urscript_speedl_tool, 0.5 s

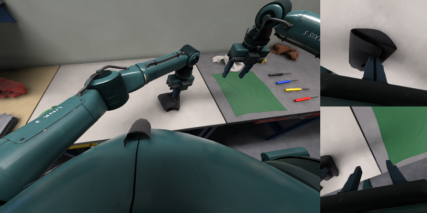R 313 322 393, 0 100 1, 100 0 -5, 60. L 76 441 376, -13 99 -6, 91 15 38, 3. Base. Head -8 55. Camera 1296, 0 82 57, 100 0 0

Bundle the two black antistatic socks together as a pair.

speedl(in_tool([0.000, 0.000, 0.000, 0.00, 0.00, 0.00]), a=5) # right
rq_move(115) # right
speedl(in_tool([-0.001, 0.007, 0.003, -0.01, 0.00, 0.00]), a=5) # left
rq_move(255) # left
set_base([0.000, 0.000, 0.000])
set_head([0.00, 0.00])
